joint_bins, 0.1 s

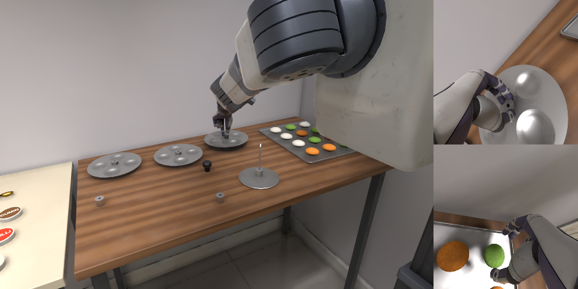R joints 78 54 -110 88 -110 95 -20, 471 -440 68, 0 0 -100, -51 -86 0, 66, tips 15 6 124, 24 87 125, 6 88 125, -10 40 66, -21 39 60. L joints 64 -11 -62 17 40 -38 17, 746 -26 42, 0 0 -100, -96 27 0, 16, tips 15 -32 123, 24 -63 125, 5 -63 125, -10 -42 57, -21 -41 51. Torso joints 772. Base. Camera -208 463 484, 83 -38 -42, -43 -90 -3

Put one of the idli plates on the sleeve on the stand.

128 129 128 128 128 128 127 176 128 128 128 128 128 128 128 128 128 128 128 128 128 128 128 130 137 116 148 131 120 142 3 128 126 127 128 129 127 128 130 127 127 127 127 128 128 128 127 128 128 128
